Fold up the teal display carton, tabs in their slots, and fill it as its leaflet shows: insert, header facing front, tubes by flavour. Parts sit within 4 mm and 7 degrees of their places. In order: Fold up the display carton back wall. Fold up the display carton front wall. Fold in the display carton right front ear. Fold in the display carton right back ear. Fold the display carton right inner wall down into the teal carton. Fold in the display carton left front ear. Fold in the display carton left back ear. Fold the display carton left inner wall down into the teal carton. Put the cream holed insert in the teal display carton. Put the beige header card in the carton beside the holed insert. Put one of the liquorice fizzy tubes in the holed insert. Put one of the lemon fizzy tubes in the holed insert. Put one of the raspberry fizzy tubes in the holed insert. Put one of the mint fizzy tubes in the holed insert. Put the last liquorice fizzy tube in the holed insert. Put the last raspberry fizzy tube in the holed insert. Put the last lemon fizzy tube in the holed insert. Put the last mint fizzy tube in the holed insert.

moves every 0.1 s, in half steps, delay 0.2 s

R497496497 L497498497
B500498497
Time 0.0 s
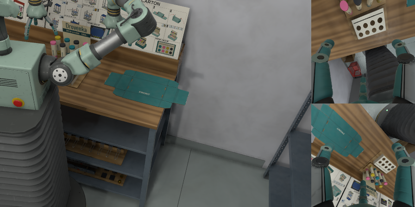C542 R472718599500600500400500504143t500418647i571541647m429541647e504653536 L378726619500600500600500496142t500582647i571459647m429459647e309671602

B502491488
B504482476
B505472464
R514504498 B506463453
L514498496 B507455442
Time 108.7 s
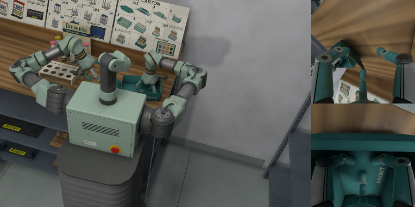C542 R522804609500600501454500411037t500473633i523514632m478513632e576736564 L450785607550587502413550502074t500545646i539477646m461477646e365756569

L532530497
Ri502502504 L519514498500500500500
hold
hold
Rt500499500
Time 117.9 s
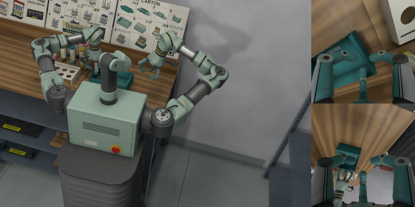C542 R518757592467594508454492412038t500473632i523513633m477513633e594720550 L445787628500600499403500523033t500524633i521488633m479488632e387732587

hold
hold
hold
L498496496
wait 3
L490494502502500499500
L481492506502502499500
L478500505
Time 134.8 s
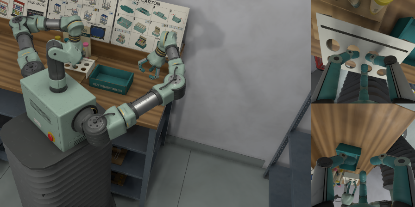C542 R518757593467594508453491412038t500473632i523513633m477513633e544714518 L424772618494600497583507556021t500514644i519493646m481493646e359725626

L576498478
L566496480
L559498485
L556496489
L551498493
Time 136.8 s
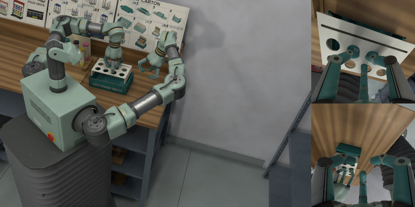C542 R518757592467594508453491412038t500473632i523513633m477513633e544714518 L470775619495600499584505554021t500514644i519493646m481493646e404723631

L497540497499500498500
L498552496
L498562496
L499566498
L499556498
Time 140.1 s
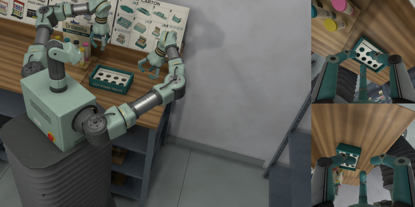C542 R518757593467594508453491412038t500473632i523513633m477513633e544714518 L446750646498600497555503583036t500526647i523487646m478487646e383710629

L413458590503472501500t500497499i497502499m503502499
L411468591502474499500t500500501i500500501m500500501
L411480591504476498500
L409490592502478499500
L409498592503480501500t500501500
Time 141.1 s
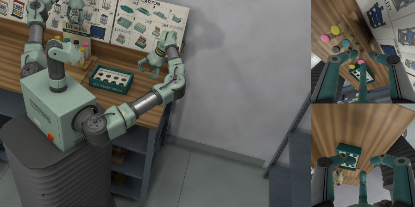C542 R518757593467594508453491412038t500473632i523513633m477513633e544714518 L411743684500600498525502597033t500525647i521488647m479488647e376704626

hold
hold
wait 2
L502496495
L504496494
hold
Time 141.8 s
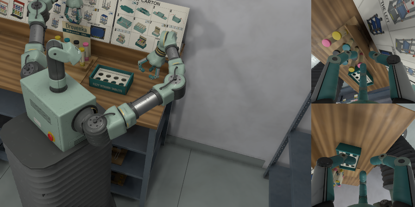C542 R518757593467594508453491412038t500473632i523513633m477513633e544714518 L409743685499600499525501597033t500525647i521488647m479488647e377704626

hold
hold
L498514496
L498532496500498500500
L498546496
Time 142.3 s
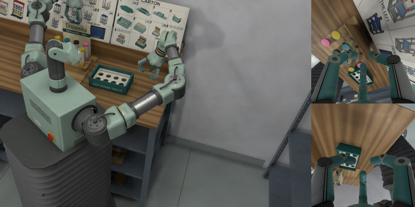C542 R518757592467594508453491412038t500473632i523513633m477513633e544714518 L410745685499600499524501597033t500525647i521488647m479488647e377704626

L498546496
L499530494
hold
hold
L500496496t500495500i496502500m504502500
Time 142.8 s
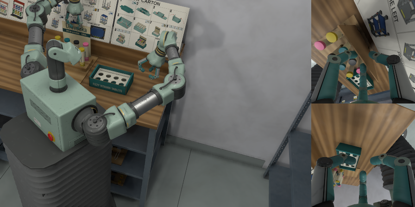C542 R518757593467594508453491412038t500473632i523513633m477513633e544714518 L409752685499600499524502597033t500525647i521488647m479488647e373709627

Lt500494500i495503500m505503500
Lt500494500i495503500m505503500
Lt500494500i495503500m505503500
Lt500494500i495503500m505503500
Lt500494500i495503500m505503500
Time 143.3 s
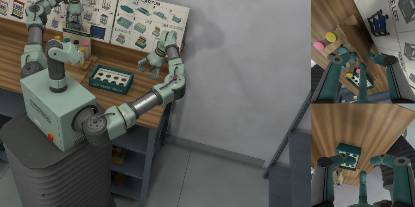C542 R518757593467594508453491412038t500473632i523513633m477513633e544714518 L409752685499600499524501597020t500517647i516491647m484491647e373709627

Lt500494499i495503499m506503499
Lt500494499i495503499m506503499
Lt500494500i495503500m505503500
Lt500500499i500501500m505503500
Lt500501499i501500499m505504499
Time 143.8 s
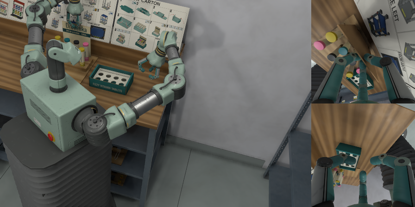C542 R518757593467594508453491412038t500473632i523513633m477513633e544714518 L409752685499600499524501597005t500510648i509494647m492494648e373709627

Lt500492496i492506495m508506495
Lt500484493i484509491m513509490
Lt500480490i480512487m517512486
Lm517512486
Lt500483490i483512488m517513486
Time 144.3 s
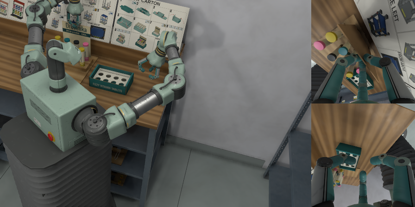C542 R518757593467594508453491412038t500473632i523513633m477513633e544714518 L409752685499600499524501597000t500508647i506495646m495495646e373709627

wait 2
L500476496i482512487m516513486
L500454496
L506428493
L513420485502500499500
L536430471506500499500
L557454456510500498500
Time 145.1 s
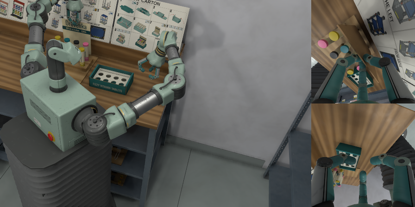C542 R518757593467594508453491412038t500473632i523513633m477513633e544714518 L410743685500600499524501597000t500509647i506495645m495495646e377703626

L583476440515500495500e493508503
L600488430517500495500
L611492424519500494500
L612492421520500496500
L610492417519500494500m516514487
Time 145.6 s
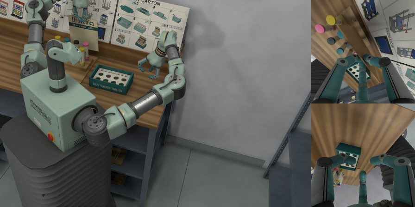C542 R517757593467594508453491412038t500473632i523513633m477513633e544714518 L429737673502599510524489597000t500509647i506495645m495495646e376703626

L606494413519500494500
L596496404519500494500
L585498395519500494500
L572498386519500494500
L560500378517500495500
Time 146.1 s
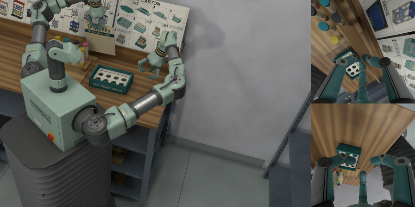C542 R518757593467594508453491412038t500473632i523513633m477513633e544714518 L450736656505597525523475594000t500509647i506495645m495495646e383703627

L546504371517500495500
L536504367517502495500
L527506366515502495500
L521506369515500495500
L517512388512500497500
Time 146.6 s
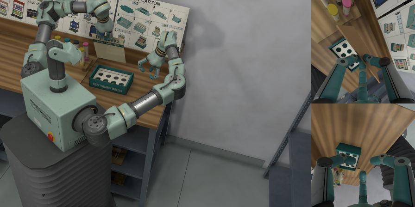C542 R518757593467594508453491412038t500473632i523513633m477513633e544714518 L463737626510591540522459588000t500509647i506495645m495495646e393701626

L513520416509500496500t501483490m515515487e552484488
L506532454505500496500e524498496
L500538480502500495500e506512504
L496528495
hold
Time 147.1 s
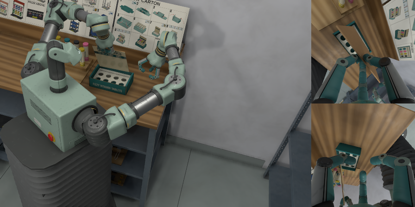C542 R518757592467594508453491412038t500473632i523513633m477513633e544714518 L466743610513588547521452585000t500509647i505495645m494496646e402698624

hold
hold
hold
L500504496503502501500
L500512496505504502500
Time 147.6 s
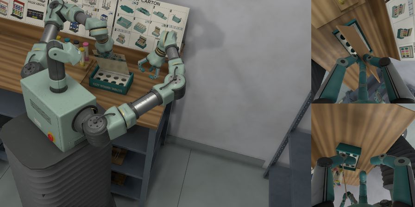C542 R518757592467594508453491412038t500473632i523513633m477513633e544714518 L465745610514588546520452585000t500509647i505495645m494496646e402699625

L500514496506504504500
L500510496
L498504496
hold
hold
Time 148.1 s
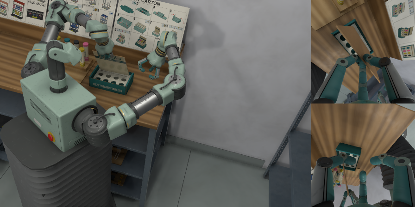C542 R518757592467594508453491412038t500473632i523513633m477513633e544714518 L465747610513587548523450583000t500509647i505495645m494496646e404700625

hold
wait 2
Lt501483489m514516487
Lt501483489
L499498498t501482490
hold
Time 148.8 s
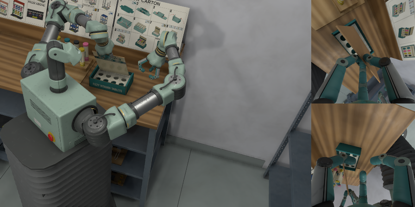C542 R518757592467594508453491412038t500473632i523513633m477513633e544714518 L465747610513587548523450584000t500509646i505495645m494496646e403700625

hold
L500498500t501482490m514514488
Lt501482490
L500500500t501482490
L499502498t501482490
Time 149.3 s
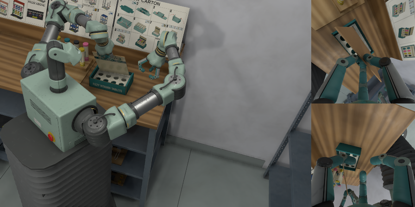C542 R518757592467594508453491412038t500473632i523513633m477513633e544714518 L465748610513587548523450584000t500509647i505495645m494496646e403700625

L499500503496502502500t501482489
L500496509492504506500t501482489
L506492519486504508500t501482489m514515488
L514490527482502510500t501482489
L518486540474502511500t501482489
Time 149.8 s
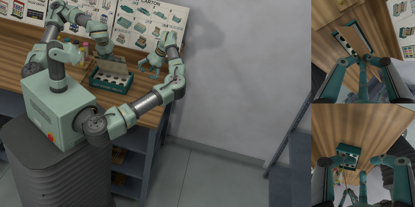C542 R518757592467594508453491412038t500473632i523513633m477513633e544714518 L466748612511589544526454585000t500509647i505495645m494496646e402701626

L516482552470500511500t501482489
L516484561465500509500t501482489i484512487
L514490563465500509500t501482490m514514488
L515498565465500509500t501482490
L516502561466500508500t501482489
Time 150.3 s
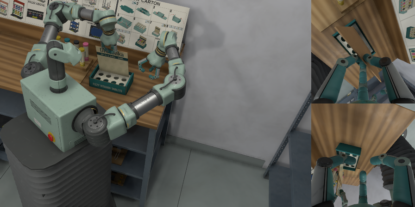C542 R518757592467594508453491412038t500473632i523513633m477513633e544714518 L469745622505597525529475593000t500509647i505495645m494496646e400703627

L511502541478500505500t501482489
L505500517t501482490i484511488
Lt501482490
Lt501482490
Lt501482489
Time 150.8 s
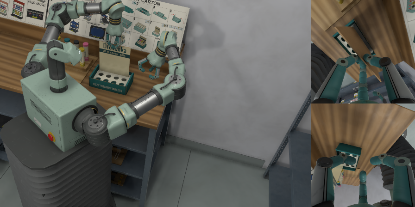C542 R518757593467594508453491412038t500473632i523513633m477513633e544714518 L471746632500600506530494595000t500509647i505495645m494496646e403704627

Lt501482489
L499500498500500500500t501482489
L500510500498500501500t502482490
L499520503496500502500t502482490
L500524504496500502500t502482490
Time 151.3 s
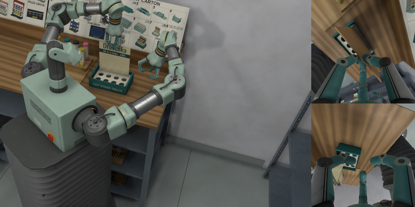C542 R518757593467594508453491412038t500473632i523513633m477513633e544714518 L471747632500600506530494595000t500509647i505495645m494496646e402704627

L500522504496500500500t502482489
L502514504496500500500t502482489
L501510502t502482490
Lt502482490
Lt501487493i488508492m510509493
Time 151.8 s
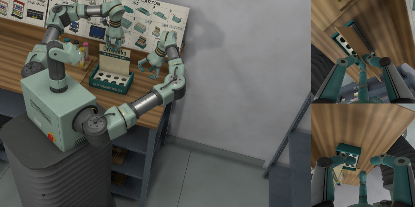C542 R518757593467594508453491412038t500473632i523513633m477513633e544714518 L471752633499600502530498596000t500509647i505495645m494496646e403708628

Lt500496498i496502498m503503498
Lt500501500i501500500m499500500
Lt500502500i502499500m498499500
Lt500503499i503499499m497499499
Lt500504499i504498499m496498499
Lt500513499i514494500m489494500
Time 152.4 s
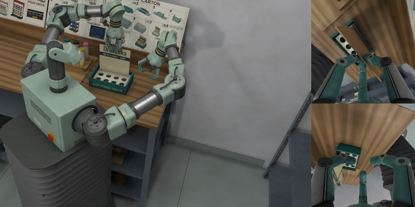C542 R518757593467594508453491412038t500473632i523513633m477513633e544714518 L471752633500600503530498596006t500513647i507494645m491495646e403708628

Lt500517500i518491502m484491501
Lm486492501
hold
hold
hold
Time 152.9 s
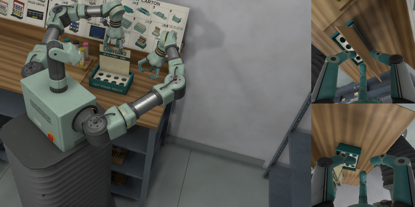C542 R518757593467594508453491412038t500473632i523513633m477513633e544714518 L471752633500600503530498596042t500530646i525485647m475486647e403708628

Li501500500
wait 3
L498492496
L498474496
L497456497
L487448495500496500500
L469456494500490500500
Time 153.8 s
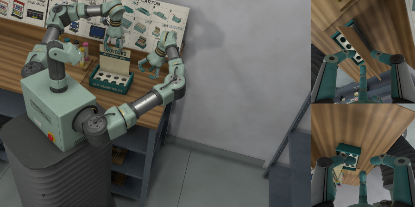C542 R518757593467594508453491412038t500473632i523513633m477513633e544714518 L471749633500600503530498595045t500530646i526485647m474485647e403706627

L435472491502482499500
L405490491503474497500
L378500490502468495500
L368504492504462494500
L367508499505458496500
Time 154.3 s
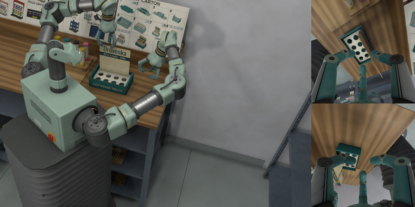C542 R518757592467594508453491412038t500473632i523513633m477513633e544714518 L453744632502600504512496599045t500530646i526485647m474485647e388705628

L373512509505456496500
L387516525502456495500
L398520536502454495500
L406522545505454496500
L410522550505454496500
